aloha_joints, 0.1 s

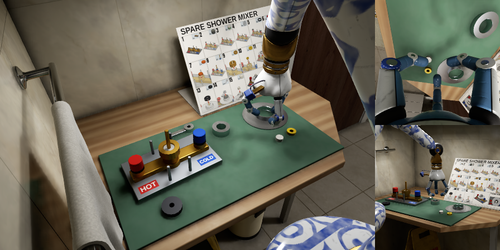R joints -9 38 -38 103 30 49 -23, 497 -155 97, 1 0 -100, 94 -34 1, 40, tips 0 -28 132, 24 14 132, -24 13 133. Torso joints 526. Camera 76 300 566, 69 -34 -64, -48 -87 -6
[-0.158, 0.656, -0.663, 1.806, 0.521, 0.856, -0.408, 0.28, 0.000, -0.028, 0.132, 0.024, 0.014, 0.132, -0.024, 0.013, 0.133, 0.526]

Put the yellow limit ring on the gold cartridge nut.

[0.014, 0.697, -0.593, 1.775, 0.508, 0.817, -0.723, 0.28, 0.000, -0.027, 0.132, 0.024, 0.014, 0.132, -0.024, 0.014, 0.132, 0.526]
